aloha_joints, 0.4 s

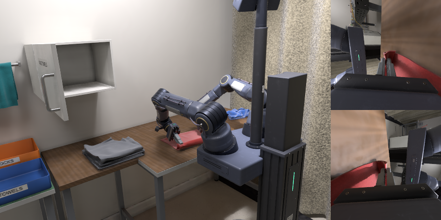R joints 10 79 19 65 -20 102 -60, 387 -125 40, -88 7 -46, -46 4 89, 5. L joints 3 83 16 56 -22 109 -67, 408 116 42, -88 7 -47, 46 -4 -88, 5. Torso joints 537. Base. Camera -707 957 665, 80 -53 -28, -57 -82 -6
[0.058, 1.450, 0.281, 0.979, -0.384, 1.903, -1.167, 0.04, 0.177, 1.382, 0.334, 1.130, -0.342, 1.788, -1.041, 0.04, 0.537, 0.000, 0.000, 0.000]

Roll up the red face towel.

[0.048, 1.431, 0.279, 0.979, -0.422, 1.824, -1.181, 0.05, 0.168, 1.354, 0.332, 1.141, -0.382, 1.705, -1.048, 0.05, 0.537, 0.000, 0.000, 0.000]
